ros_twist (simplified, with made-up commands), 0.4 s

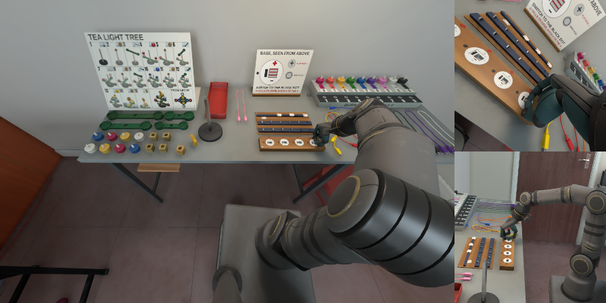R 389 -137 22, -18 -1 -98, 98 4 -18, 0, tips 15 33 90, 16 44 91, 6 37 53. Base. Camera 10 165 478, 56 5 -83, 9 -100 0

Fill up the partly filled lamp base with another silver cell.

twist: {linear: {x: 0.007, y: 0.000, z: -0.004}, angular: {x: 0.00, y: -0.22, z: 0.00}}
gripper: {position: 0.000}
thumb: {thumb_x: 0.000, thumb_y: 0.000, thumb_z: 0.000}
index: {index_x: 0.000, index_y: 0.000, index_z: 0.000}
middle: {middle_x: 0.000, middle_y: 0.000, middle_z: 0.000}
cmd_vel: {linear: {x: 0.000, y: 0.000}, angular: {z: 0.000}}
